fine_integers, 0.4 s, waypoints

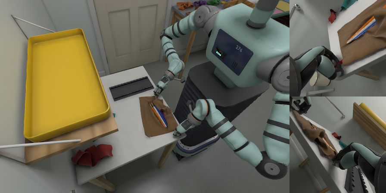R 377 -103 20, 40 15 -91, 85 31 43, 0, tips 11 35 104, 19 41 105, 3 41 105. L 379 147 -2, 0 0 -100, -98 -21 0, 0, tips 15 -31 90, 16 -44 91, 5 -38 53. Base. Camera 676 337 709, -26 -53 -80, -91 40 3
37654,-10344,1980,16249,23356,5221,0,1144,3503,10362,1859,4141,10507,301,4145,10465,37932,14748,-209,24451,-19685,11,0,1474,-3134,8979,1580,-4448,9139,541,-3769,5314,0,0,0

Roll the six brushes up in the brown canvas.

37607,-10318,1947,16272,23395,5179,0,1180,3772,10283,1810,3917,10437,291,4049,10425,37854,14687,-165,24400,-19741,56,0,1774,-4334,8579,1980,-2948,7739,539,-3726,5340,-14,1,0
